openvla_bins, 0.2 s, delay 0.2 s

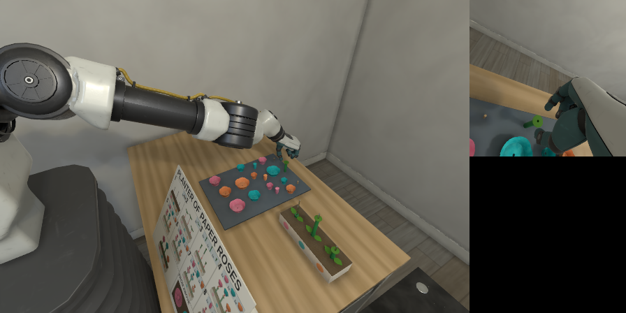R 219 3 936, 5 77 63, 98 -15 11, 19, tips 15 23 124, 15 71 125, 6 43 74, -10 40 66, -21 39 59. Base. Camera 697, -5 -77 -63

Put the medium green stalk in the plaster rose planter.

129 134 133 128 128 128 51 128 128 128 128 128 128 128 128 128 128 128 128 128 128 128 128 128 128
